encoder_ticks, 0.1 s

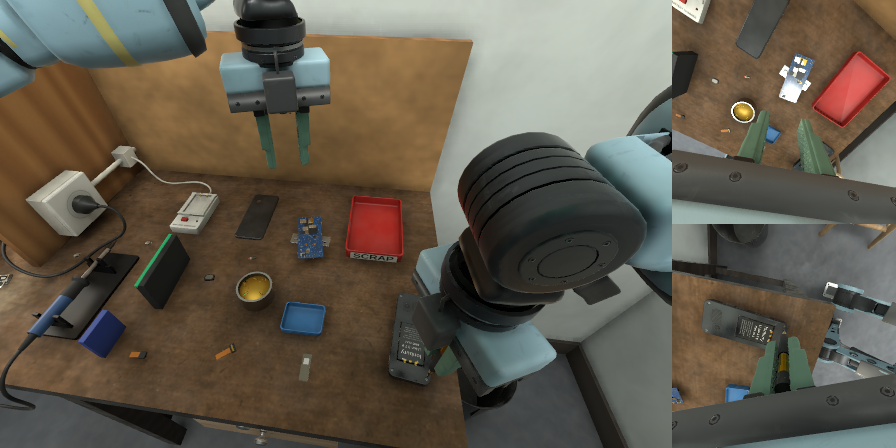R joints 143 30 -97 128 103 -82 -19, 373 -85 87, -1 0 -100, -91 -42 1, 12. L joints 143 25 -88 82 104 -102 79, 568 122 196, -1 0 -100, 35 -94 0, 32. Torso joints 267. Base. Head 8 45. Camera 236 11 410, 70 10 -71, 14 -99 0
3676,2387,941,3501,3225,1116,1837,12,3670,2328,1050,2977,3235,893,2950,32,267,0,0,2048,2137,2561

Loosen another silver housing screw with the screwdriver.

3698,2385,917,3502,3232,1139,2132,0,3669,2328,1050,2976,3235,894,2950,32,268,0,0,2048,2137,2561
